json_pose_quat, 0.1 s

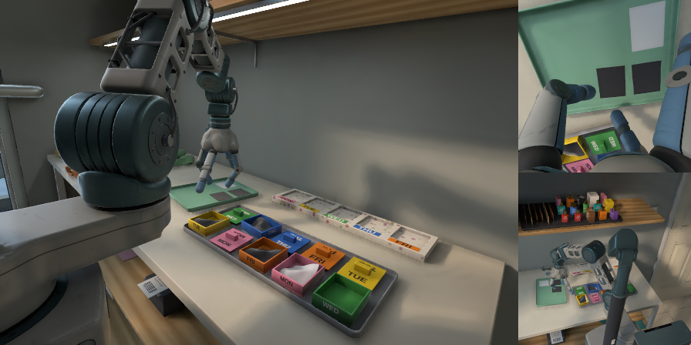R 569 250 844, 0 0 -100, 48 -88 0, 40, tips 0 -32 158, 124 0 138, 0 27 158, -125 0 138. Base. Camera 94 -367 1102, 69 66 -28, 70 -71 5
{"arm": {"position": [0.569, 0.250, 0.844], "rotation": [0.002, -0.969, -0.248, 0.000], "gripper": 0.040, "thumb": [0.000, -0.032, 0.158], "index": [0.124, 0.000, 0.138], "middle": [0.000, 0.027, 0.158], "ring": [-0.125, 0.000, 0.138]}, "base": [0.000, 0.000, 0.000]}

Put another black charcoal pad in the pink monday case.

{"arm": {"position": [0.570, 0.251, 0.843], "rotation": [0.002, -0.968, -0.250, 0.001], "gripper": 0.024, "thumb": [0.000, -0.029, 0.155], "index": [0.123, 0.000, 0.139], "middle": [0.000, 0.022, 0.153], "ring": [-0.123, 0.000, 0.139]}}
